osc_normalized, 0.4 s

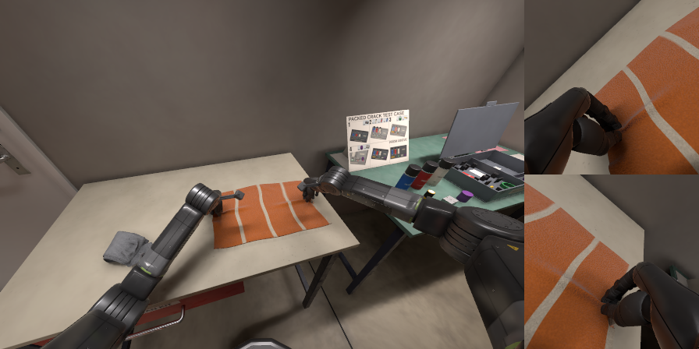R 611 -203 163, 3 1 -100, 98 18 3, 0, tips 17 40 125, 23 52 126, 8 52 126, -13 47 122, -28 49 110. L 544 162 163, 3 0 -100, -98 -19 -3, 0, tips 16 -38 124, 22 -52 126, 6 -50 126, -13 -47 122, -28 -49 109. Base. Camera 94 -2 713, 78 -1 -63, -2 -100 0

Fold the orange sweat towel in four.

[0.024, 0.001, 0.234, 0.001, -0.023, 0.001, 1.00, 0.000, 0.000, 0.000, 0.000, 0.000, 0.000, 0.000, 0.000, 0.000, 0.000, 0.000, 0.000, 0.000, 0.000, 0.000, 0.029, 0.006, 0.235, 0.014, -0.027, 0.002, 1.00, 0.000, 0.000, 0.000, 0.000, 0.000, 0.000, 0.000, 0.000, 0.000, 0.000, 0.000, 0.000, 0.000, 0.000, 0.000, 0.000, 0.000, 0.000]
